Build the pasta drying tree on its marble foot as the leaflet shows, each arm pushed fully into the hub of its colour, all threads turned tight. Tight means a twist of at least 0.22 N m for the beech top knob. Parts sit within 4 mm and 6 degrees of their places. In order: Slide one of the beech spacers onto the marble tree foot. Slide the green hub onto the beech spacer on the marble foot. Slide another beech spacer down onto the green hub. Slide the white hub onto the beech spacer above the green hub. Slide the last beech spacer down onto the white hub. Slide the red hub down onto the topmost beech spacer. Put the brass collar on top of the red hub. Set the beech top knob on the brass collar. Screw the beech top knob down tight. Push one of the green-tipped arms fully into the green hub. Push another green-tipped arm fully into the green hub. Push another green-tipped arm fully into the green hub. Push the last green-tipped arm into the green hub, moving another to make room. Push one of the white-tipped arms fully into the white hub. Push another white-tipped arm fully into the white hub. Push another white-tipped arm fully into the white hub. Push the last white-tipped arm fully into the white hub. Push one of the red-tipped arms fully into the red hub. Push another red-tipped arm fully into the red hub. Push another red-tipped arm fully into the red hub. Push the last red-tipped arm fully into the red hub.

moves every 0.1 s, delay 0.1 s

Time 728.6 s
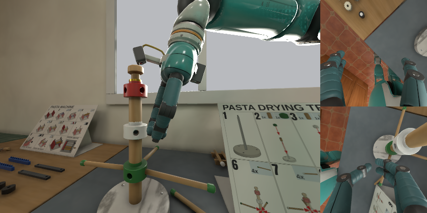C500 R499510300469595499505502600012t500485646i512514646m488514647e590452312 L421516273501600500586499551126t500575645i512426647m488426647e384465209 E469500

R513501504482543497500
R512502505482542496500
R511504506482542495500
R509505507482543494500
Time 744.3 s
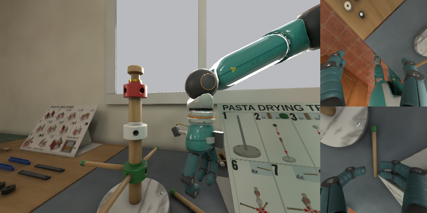C500 R523546314500600500571500571027t500476629i512520631m488520630e590455313 L421516273501600500586499551126t500575645i512426647m488426647e384465209 E469500

Rt500500501i500500501m500500501
Rt500501501
hold
Rt500501500
Rt500501500i500499500m500499500
R500509502
R499521504
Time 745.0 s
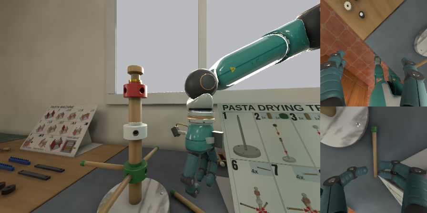C500 R523546314500600500571500571023t500479630i512520631m488520631e590455313 L421516273501600500586499551126t500575645i512426647m488426647e384465209 E469500

R499528505
R498528505500501500500e489511507
R499521504
R500513501
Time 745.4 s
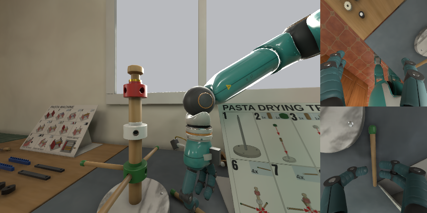C500 R522557316500600500571500570022t500480630i512519631m488519631e586460316 L421516273501600500586500551126t500575645i512426647m488426647e384465209 E469500

R500509500
R500508500
R500508500
R500506500
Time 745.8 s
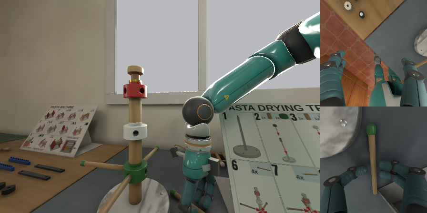C500 R522562316500600500571500570022t500480630i512519631m488519631e584463317 L421516274501600500586499551126t500575645i512426647m488426647e384465209 E469500

hold
hold
R500500500t500501500i500498500m500498500
Rt500505500i500495500m500495500
Ri500495500m500495500
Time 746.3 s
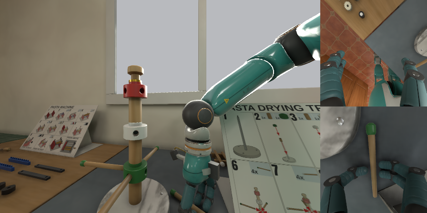C500 R522563316500600500571500570021t500480630i512518631m488518631e584463317 L421516273501600500586499551126t500575645i512426647m488426647e384465209 E469500

Rt500504500i500495500m500495500
Rt500504500i500495500m500495500
Ri500495500m500495500
Rt500504500i500495500m500495500
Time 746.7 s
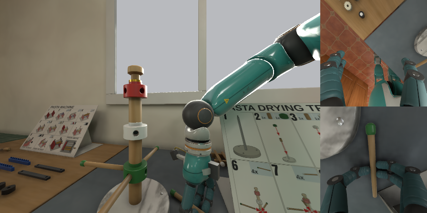C500 R522563316500600500571500570009t500485630i512512631m488512631e584463317 L421516273501600500586499551126t500575645i512426647m488426647e384465209 E469500

Rt500500499i500499499m500499499
Rt500502497i500498498m500498498
Rt500503496
Rt500503497
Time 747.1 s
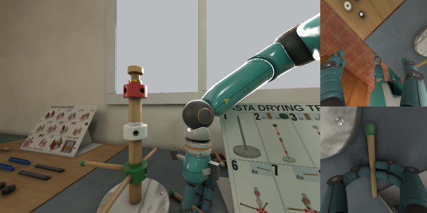C500 R522563316500600500571500570008t500486629i512511631m488511631e584463317 L421517274501600500586499551126t500575645i512426647m488426647e384465209 E469500

Rt500504499i500497499m500497499
hold
hold
Ri500496498m500496498
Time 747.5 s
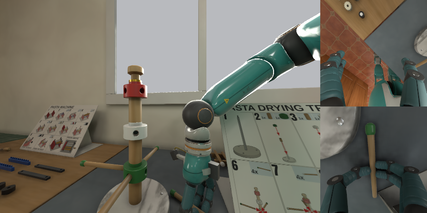C500 R522563316500600500571500570007t500486629i512511631m488511631e584463317 L421516273501600500586499551126t500575645i512426647m488426647e384465209 E469500

hold
R500498500
R500496500
R500494500
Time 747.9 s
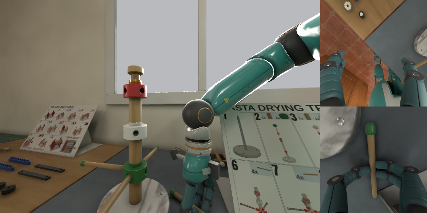C500 R522563316500600500571500570007t500486630i512511631m488510631e584463317 L421516273501600500586499551126t500575645i512426647m488426647e384465209 E469500

R500492500
R500491500500502500500
R500491500500504500500
R498491499499517500500
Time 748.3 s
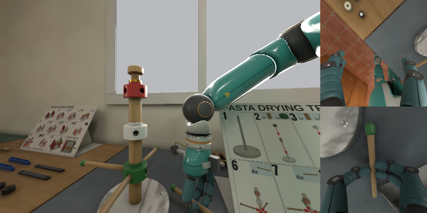C500 R522559316500600500573500569007t500486630i512511631m488510631e585462317 L421516273501600500586499551126t500575645i512426647m488426647e384465209 E469500

R496492498499534499500e498495500
R494491497498543499500e495494500
R492489496497544498500e495495501
R490487496497545498500e494495501
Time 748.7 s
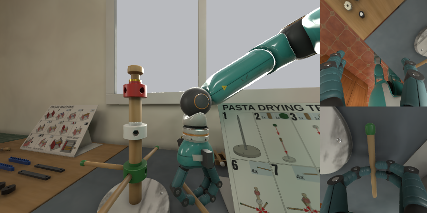C500 R520555315500600497597501523007t500486630i512511631m488510631e584459316 L421516273501600500586500551126t500575645i512426647m488426647e384465209 E469500

R490487495497545497500e492495501
R489485495496544497500e492491499
R489485494495544496500
R491486494495545496500
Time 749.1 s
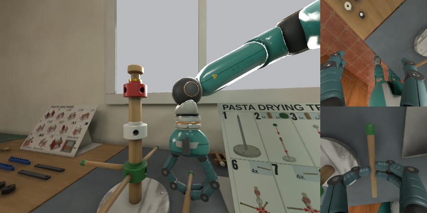C500 R515549313500600492590496457007t500486630i512511631m488510631e582457316 L421516273501600500586499551126t500575645i512426647m488426647e384465209 E469500

R493487495495545495500
R496487496495544495500
R500488497494544495500e505492496
R505491498493544495500e510493495
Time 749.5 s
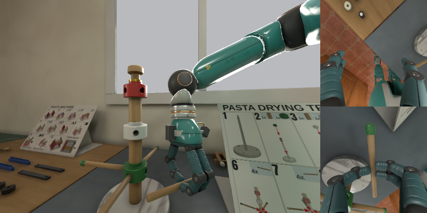C500 R513544311499599485550488414007t500486630i512510631m488510631e581454316 L421516274501600500586499551126t500575645i512426647m488426647e384465209 E469500

R508494499493544496500e515496494
R508498501494537496500
R505501502495525497500
R501502502497515498500
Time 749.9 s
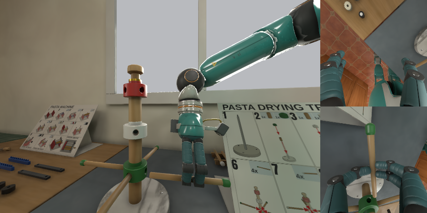C500 R515541310492597477485476404007t500486630i512510631m488510631e586451314 L421516273501600500586500551126t500575645i512426647m488426647e384465209 E469500

R500502501499508499500
hold
hold
hold
hold
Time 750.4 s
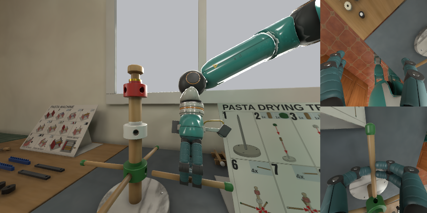C500 R516541310491597476474474407007t500486630i512510631m488510631e587452313 L421516273501600500586499551126t500575645i512426647m488426647e384465209 E469500

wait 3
R495499500500501500500
R491498501500502501500
R490499502
R492500502
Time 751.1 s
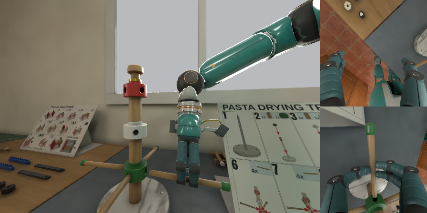C500 R514541311490597476473474407007t500486630i512510631m488510631e586452314 L421516273501600500586500551126t500575645i512426647m488426647e384465209 E469500

R495500501
R497500501
hold
hold
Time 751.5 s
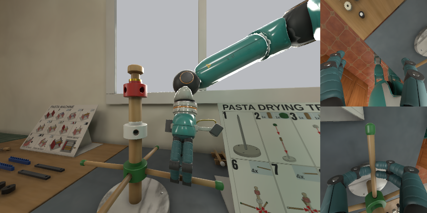C500 R511541311489597476473474407007t500486630i512510631m488510631e583452315 L421516273501600500586500551126t500575645i512426647m488426647e384465209 E469500

hold
R499500500
R498500501
R498500501
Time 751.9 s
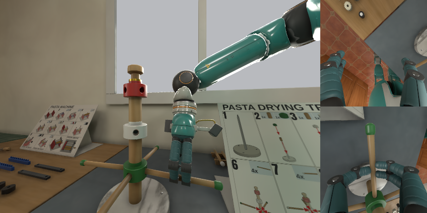C500 R511541311489597476473474407007t500486630i512510631m488510631e583452315 L421516273501600500586499551126t500575645i512426647m488426647e384465209 E469500

hold
hold
hold
R496501501500499501500
R492501503500498502500
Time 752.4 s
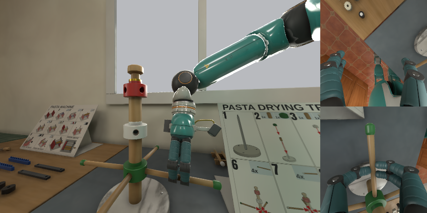C500 R510541312489597476473474407007t500486630i512510631m488510631e583452315 L421516273501600500586499551126t500575645i512426647m488426647e384465209 E469500

R492501503501499502500
R494501503501499502500
R497500501
hold
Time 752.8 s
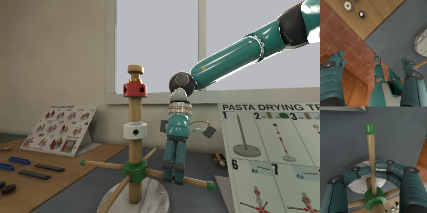C500 R507541313487596477476474406007t500486630i512510631m488510631e581453316 L421516273501600500586500551126t500575645i512426647m488426647e384465209 E469500

hold
R498500501
Rt500502499i500497498m500497498
R499500501t500501500i500499500m500499500
R500500500t500499500i500501500m500501500
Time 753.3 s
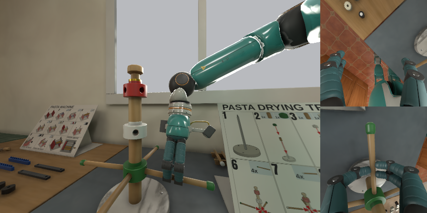C500 R507541313487596477476474406007t500486630i512510630m488510630e581453316 L421516273501600500586500551126t500575645i512426647m488426647e384465209 E469500

Rt500498500i500503500m500503500
Rt500496500i500504500m500504500
Rt500495500i500505500m500505500
Rt500495500i500507500m500507500
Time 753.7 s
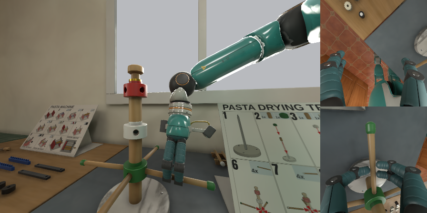C500 R507541313487596477476474406013t500483630i512514631m488513631e581453316 L421516273501600500586499551126t500575645i512426647m488426647e384465209 E469500

Rm500506500
hold
hold
R501496501
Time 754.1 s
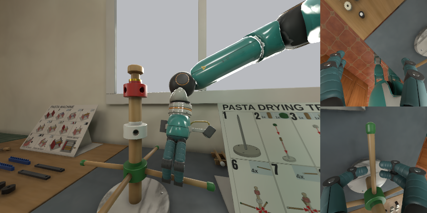C500 R507541313487596477476474406023t500479630i512519631m488520631e581453316 L421516273501600500586499551126t500575645i512426647m488426647e384465209 E469500

R502491502
R503486503
R504481504
R505479505
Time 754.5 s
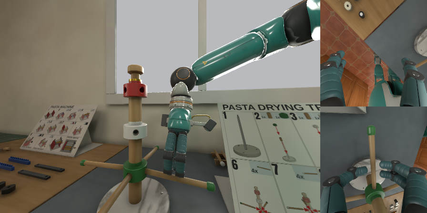C500 R508537314487596477476474406024t500479630i512520631m488520631e583452315 L421516273501600500586499551126t500575645i512426647m488426647e384465209 E469500

R505479505
R503485503
R501493502
hold
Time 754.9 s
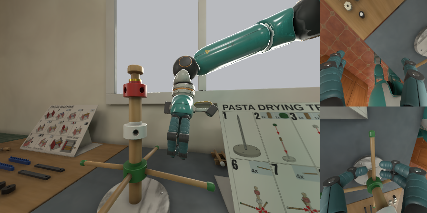C500 R510529315487596477476474406024t500479630i512520631m488520631e586449312 L421516273501600500586499551126t500575645i512426647m488426647e384465209 E469500

hold
hold
Rt500497503i500503503m500503503
Rt500485512i500515512m500515512
Rt500467517i500535517m500535517
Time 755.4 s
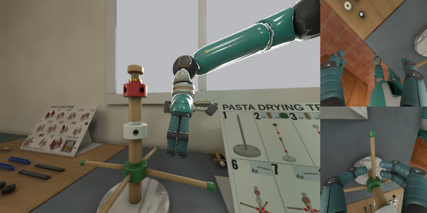C500 R510529315487596477476474406028t500477632i512522633m488522633e586449312 L421516273501600500586499551126t500575645i512426647m488426647e384465209 E469500

Rt500457512i500544512m500544512
Rt500465504i500538503m500537503
Rt500477499i500521499
Rt500489498i500510498m500510498
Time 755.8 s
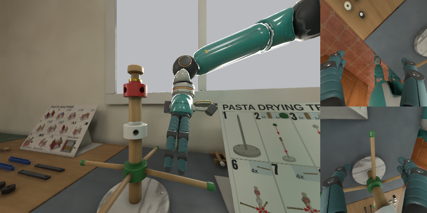C500 R510529315487596477476474406119t500432647i512568648m488568648e586449312 L421516273501600500586499551126t500575645i512426647m488426647e384465209 E469500

hold
Rt500500499i500499500m500499500
R502493503500502499500t500509500i500491500m500489500
R505482507501505498500t500512500i500488500m500487500e504490494
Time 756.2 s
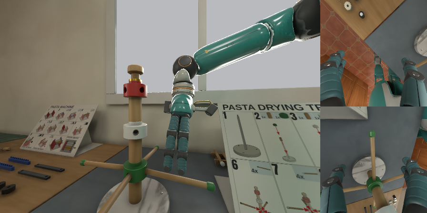C500 R510529315487596477476474407126t500426646i512572647m488572647e586449312 L421516273501600500586499551126t500575645i512426647m488426647e384465209 E469500

R512473517501509497500t500511500i500489500m500489500
R522471529501514496500t500508500i500489500m500489500
R529476537500518495500t500506500i500489500m500488500
R533481542501520494500t500505500i500489500m500488500
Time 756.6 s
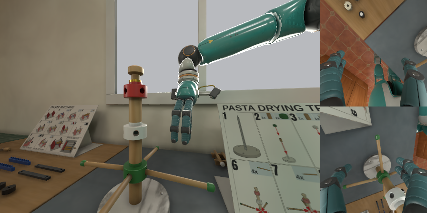C500 R517518325488597480459477412100t500440646i512557647m488556647e590446309 L421517274501600500586499551126t500575645i512426647m488426647e384465209 E469500

R535488542501522494500t500506500i500489500m500488500
R536494541502523494500t500507500i500489500m500488500
R538500540503525493500t500508500i500489500m500488500e509500495
R539505539503527493500t500509500i500488500m500488500e506501497
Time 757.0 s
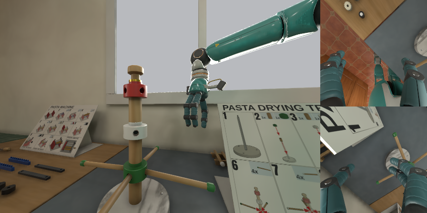C500 R533513343490598485430483431078t500447646i512544647m488542647e596446306 L421516274501600500586499551126t500575645i512426647m488426647e384465209 E469500

R538511537504528494500t500509500i500488500m500488500e506503498
R538517535505529494500t500509500i500488500m500488500
R538524532506531494500t500509500i500488500m500488500
R536529529507531495500t500511500i500488500m500495500
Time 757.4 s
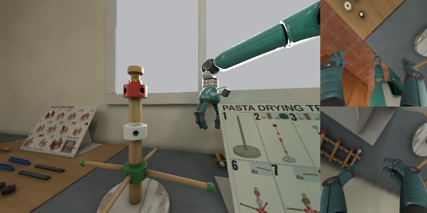C500 R551519360495600494405493468053t500458646i512530647m488528647e599448306 L421516273501600500586499551126t500575645i512426647m488426647e384465209 E469500

R532535525507531496500t500512500i500494500m500495500
R529541521507530497500t500513500i500495500m500496500
R520538516507525498500i500499500m500499500
R511529510505516499500t500504499i500496499m500496499
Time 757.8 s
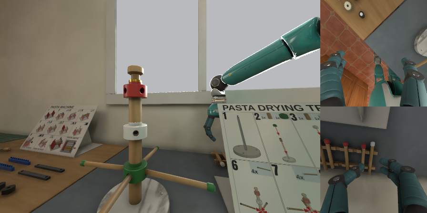C500 R565536370500600505401500514031t500473646i512521647m488521647e601453307 L421516273501600500586499551126t500575645i512426647m488426647e384465209 E469500

R504518505502509499500t500505500i500499500m500499500
R501510502501504499500t500504498i500497499m500497499
R500504501501502500500t500507498i500496499m500496499
Rt500501500i500501500m500501500
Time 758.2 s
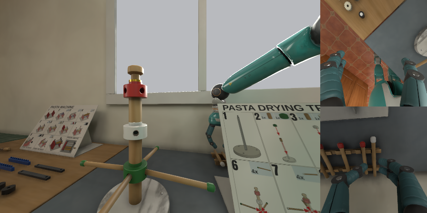C500 R567543373502600508404500526023t500478645i512519646m488519646e599455308 L421516273501600500586499551126t500575645i512426647m488426647e384465209 E469500

hold
hold
hold
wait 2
R501510503t500505500i500495500m500496500
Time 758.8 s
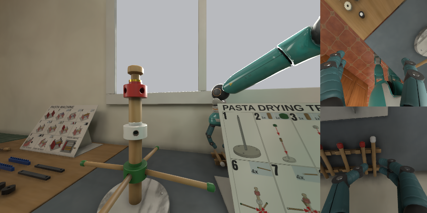C500 R567543373502600508404500527024t500479645i512520646m488520646e600456308 L421516273501600500586499551126t500575645i512426647m488426647e384465209 E469500

R501520507
R501523507t500505500m500496500
R501520506i500499500m500499500
R501516503t500505498i500496499m500496499e493505505
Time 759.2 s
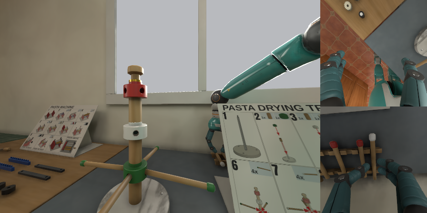C500 R567548375502600508404500527017t500483646i512516647m488517646e597459311 L421517273501600500586499551126t500575645i512426647m488426647e384465209 E469500

R500513501t500502500i500499500m500499500
R500510501t500499500m500499500
R501507501t500498501
R500503501
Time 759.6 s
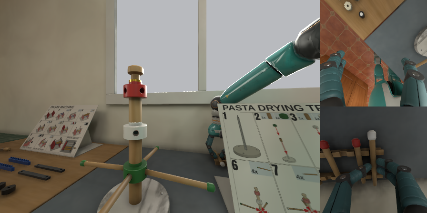C500 R567556376502600508404500527011t500486645i512514646m488515646e595461313 L421516273501600500586499551126t500575645i512426647m488426647e384465209 E469500

hold
hold
Rt500504500i500496500m500497500
Rt500505500m500496500
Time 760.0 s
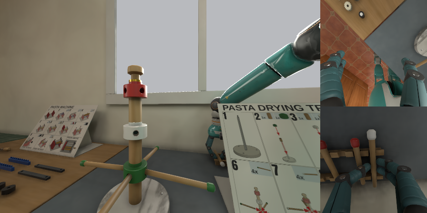C500 R567556376502600508404500527013t500485646i512514646m488515646e594462313 L421516273501600500586499551126t500575645i512426647m488426647e384465209 E469500

Rt500505500i500495500
Rt500501499i500499499m500501500
Rt500504498i500497498m500498499
Rt500508496i500494497m500495498
